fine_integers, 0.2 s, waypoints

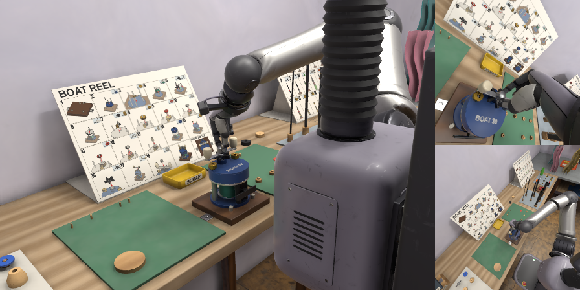R 408 -129 132, -1 0 -100, 93 -37 -1, 3, tips 12 28 104, 14 51 105, 5 37 59, -8 34 53. Base. Camera -158 409 429, 69 -64 -35, -69 -72 -5
40788,-12948,13234,-25982,-17633,105,342,1194,2787,10425,1357,5085,10500,541,3694,5910,-821,3350,5276,0,0,0

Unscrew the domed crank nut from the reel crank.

40867,-12907,13294,-20197,-24056,91,0,1353,3816,10123,1449,4129,10200,541,3693,5638,-821,3351,5136,0,-6,0
